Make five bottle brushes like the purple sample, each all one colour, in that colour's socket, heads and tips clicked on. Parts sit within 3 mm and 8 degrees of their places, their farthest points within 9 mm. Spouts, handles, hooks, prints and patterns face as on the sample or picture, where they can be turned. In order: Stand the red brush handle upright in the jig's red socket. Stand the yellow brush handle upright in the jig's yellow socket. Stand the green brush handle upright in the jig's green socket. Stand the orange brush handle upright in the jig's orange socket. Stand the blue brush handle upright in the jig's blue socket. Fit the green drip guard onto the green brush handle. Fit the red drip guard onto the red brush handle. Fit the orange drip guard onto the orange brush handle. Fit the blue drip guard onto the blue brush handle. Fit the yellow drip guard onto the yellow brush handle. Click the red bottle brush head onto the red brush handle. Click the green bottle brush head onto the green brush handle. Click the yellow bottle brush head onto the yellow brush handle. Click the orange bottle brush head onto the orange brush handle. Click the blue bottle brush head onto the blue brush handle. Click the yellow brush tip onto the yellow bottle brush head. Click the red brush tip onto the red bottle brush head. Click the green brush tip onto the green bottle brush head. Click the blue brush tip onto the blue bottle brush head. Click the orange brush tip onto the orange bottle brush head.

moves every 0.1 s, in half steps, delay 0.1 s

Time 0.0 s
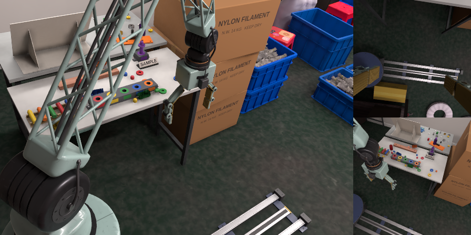C542 R533712491500600500582500557176e499527440

hold
B500498500
B500493500
B500486500
B500478500
B500471500
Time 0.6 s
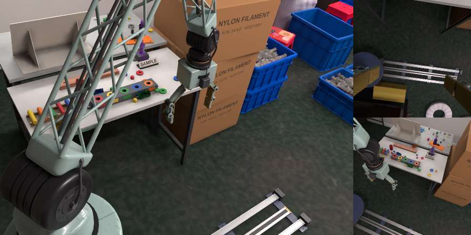C542 R534712492500600500582500557176e501527441

B500464500
B500457500
B500451500
B500446500
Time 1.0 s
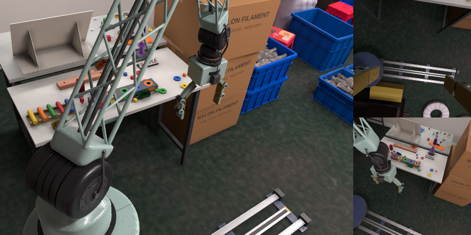C542 R547712500500600500582500557176e513527449

B500442500
B500438500
B500434500
B500431500
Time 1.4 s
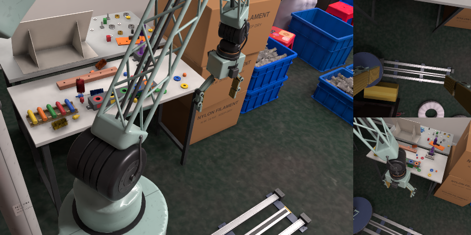C542 R566712514500600500582500557176e532527462

B500429500
B500428500
B500428501
B500428501
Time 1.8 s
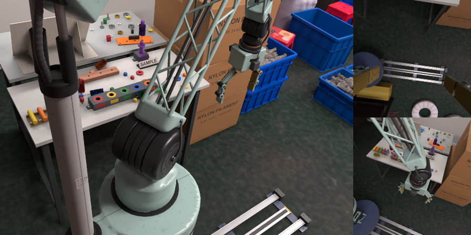C542 R590712530500600500582500557176e556527479

B500429500
B500431500
B500434500
B500437500
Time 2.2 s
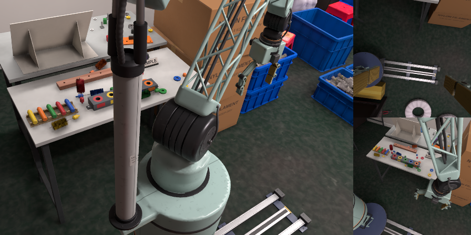C542 R614712547500600500582500557176e580527496

B500441500
B500446500
B500451500
B500457500
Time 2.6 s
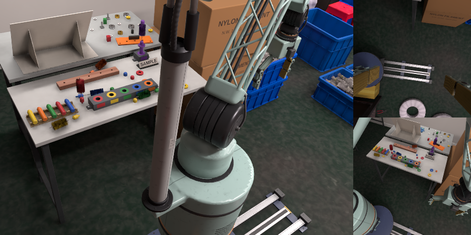C542 R634713561500600500582500557176e600527510

B500463500
B500470500
B500477500
B500485500
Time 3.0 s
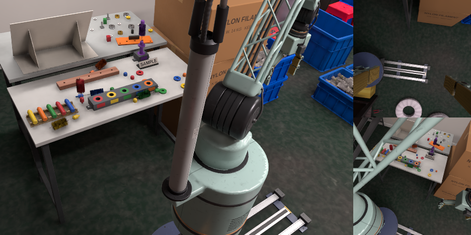C542 R647712570500600500582500557176e613527519

B500492500
hold
hold
R497500499500500500460
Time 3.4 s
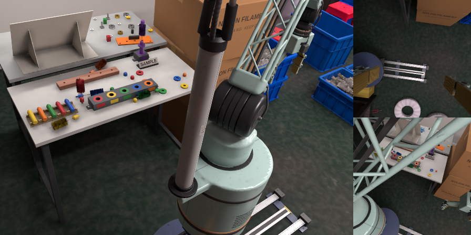C542 R650712573500600500582500557176e617527521

R482502498500500500460
R461504497500498500460
R435504496499490503460
R415504495496482506460
